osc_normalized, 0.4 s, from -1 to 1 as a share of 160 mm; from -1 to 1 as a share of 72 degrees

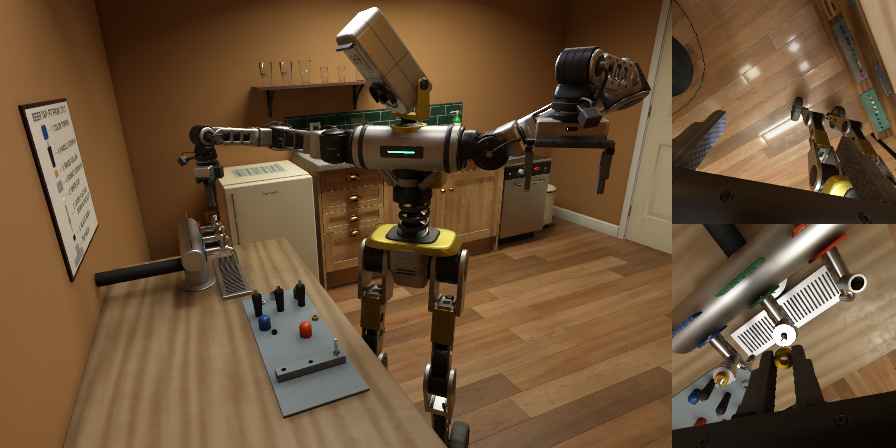R 195 -596 274, 0 0 -100, -92 -39 0, 17. L 331 374 423, 0 0 -100, 0 -100 0, 110. Base. Camera 1198 307 641, -85 -40 -34, -41 91 -5

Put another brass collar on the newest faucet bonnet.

[0.003, -0.002, -0.195, 0.000, 0.000, 0.007, 1.00, 0.000, 0.000, 0.000, 0.000, 0.000, 0.000, -1.00, 0.000, 0.000, 0.000]
